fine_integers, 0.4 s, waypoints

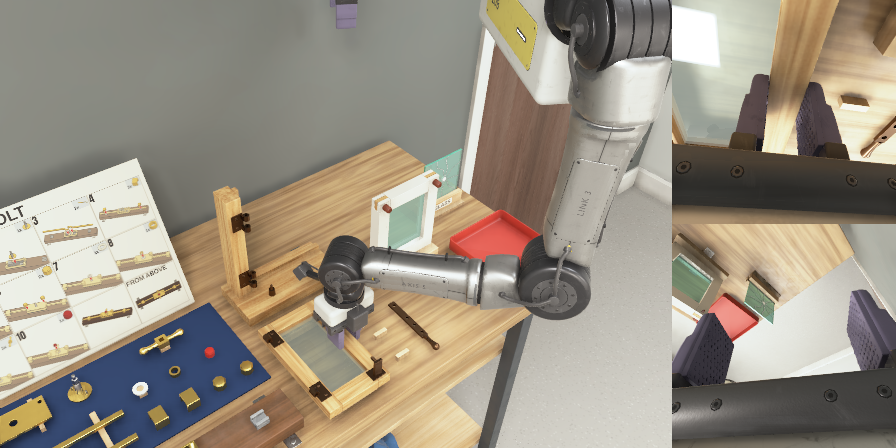R 297 -342 438, 0 0 -100, 0 -100 0, 94. L 356 146 44, 0 0 -100, -86 -51 0, 26. Camera 461 921 977, -9 -75 -65, -99 12 0
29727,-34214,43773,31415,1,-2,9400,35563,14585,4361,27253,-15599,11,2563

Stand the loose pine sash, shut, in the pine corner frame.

29746,-34208,43777,31415,5,0,9400,35784,12499,10377,26172,-14986,2851,0
